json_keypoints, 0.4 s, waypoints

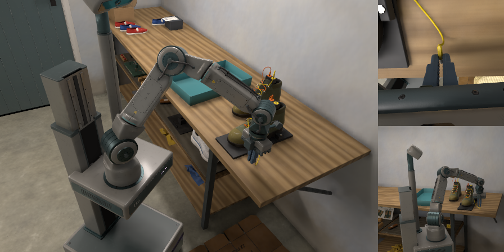R 518 226 50, 0 0 -100, 87 -50 0, 5. Base. Camera 645 -578 820, -35 70 -62, 88 48 4
{"arm": {"points": [518.5, 225.2, 170.4, 507.2, 232.1, 50.4, 529.0, 219.5, 50.3]}, "base": [0.0, 0.0, 0.000]}

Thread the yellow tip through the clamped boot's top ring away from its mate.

{"arm": {"points": [497.7, 209.1, 134.4, 488.7, 215.4, 14.5, 505.6, 204.3, 14.3]}}
